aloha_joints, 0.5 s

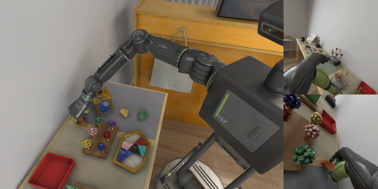R joints 93 74 -122 83 89 -22 -12, 510 -498 25, 8 -20 -98, 94 34 1, 13, tips 15 28 124, 15 69 126, 6 44 73, -10 40 65, -21 39 58. L joints 42 38 -17 142 34 -87 92, 462 134 345, 49 -68 -55, -87 -44 -24, 96, tips 15 12 123, 21 -106 124, 4 -106 125, -13 -107 122, -28 -104 102. Torso joints 457. Base. Camera 529 94 755, -38 -58 -72, -85 52 3
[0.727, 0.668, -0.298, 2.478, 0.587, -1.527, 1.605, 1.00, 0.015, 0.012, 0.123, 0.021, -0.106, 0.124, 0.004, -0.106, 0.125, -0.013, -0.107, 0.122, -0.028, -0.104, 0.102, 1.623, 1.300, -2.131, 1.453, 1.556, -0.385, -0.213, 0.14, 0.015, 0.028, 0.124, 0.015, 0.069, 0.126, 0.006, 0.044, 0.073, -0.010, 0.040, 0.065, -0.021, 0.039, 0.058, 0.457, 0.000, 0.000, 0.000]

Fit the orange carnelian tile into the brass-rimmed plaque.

[0.726, 0.668, -0.297, 2.477, 0.588, -1.526, 1.605, 1.00, 0.015, 0.012, 0.123, 0.021, -0.106, 0.124, 0.004, -0.106, 0.125, -0.013, -0.107, 0.122, -0.028, -0.104, 0.102, 1.804, 1.415, -2.018, 1.701, 1.373, -0.687, -0.026, 0.00, 0.016, 0.042, 0.120, 0.017, 0.055, 0.121, 0.006, 0.044, 0.067, -0.010, 0.040, 0.059, -0.020, 0.040, 0.055, 0.457, 0.000, 0.000, 0.000]
